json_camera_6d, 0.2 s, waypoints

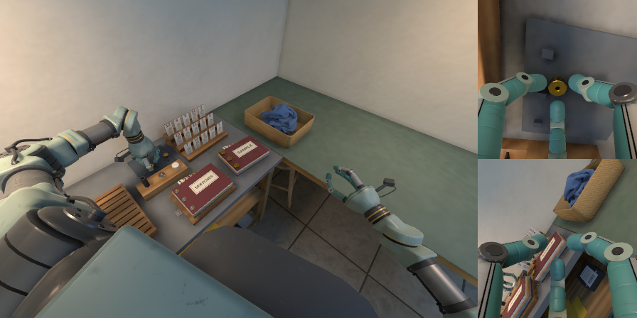R 333 48 632, -39 -68 63, 10 64 76, 26, tips 0 -21 146, 18 10 146, -18 11 146. L -387 22 803, 0 66 75, -100 -6 5, 29, tips 0 23 147, 20 -11 146, -20 -11 146. Base. Head 28 48. Camera 646, 0 -66 -75
{"right": {"position": [0.333, 0.048, 0.632], "rotation": [0.917, -0.358, 0.178, 0.104, 0.644, 0.758], "gripper": 0.026, "thumb": [0.000, -0.021, 0.146], "index": [0.018, 0.010, 0.146], "middle": [-0.018, 0.011, 0.146]}, "left": {"position": [-0.387, 0.022, 0.803], "rotation": [-0.074, 0.751, -0.657, -0.997, -0.057, 0.046], "gripper": 0.029, "thumb": [0.000, 0.023, 0.147], "index": [0.020, -0.011, 0.146], "middle": [-0.020, -0.011, 0.146]}, "base": [0.000, 0.000, 0.000], "head": [0.483, 0.844]}

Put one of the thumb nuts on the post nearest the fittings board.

{"right": {"position": [0.333, 0.048, 0.632], "rotation": [0.917, -0.357, 0.178, 0.104, 0.644, 0.758], "gripper": 0.026, "thumb": [0.000, -0.022, 0.146], "index": [0.018, 0.010, 0.146], "middle": [-0.018, 0.011, 0.146]}, "left": {"position": [-0.387, 0.027, 0.808], "rotation": [-0.073, 0.751, -0.656, -0.997, -0.057, 0.046], "gripper": 0.030, "thumb": [0.000, 0.023, 0.147], "index": [0.020, -0.011, 0.146], "middle": [-0.020, -0.011, 0.146]}, "base": [0.000, 0.000, 0.000], "head": [0.481, 0.844]}
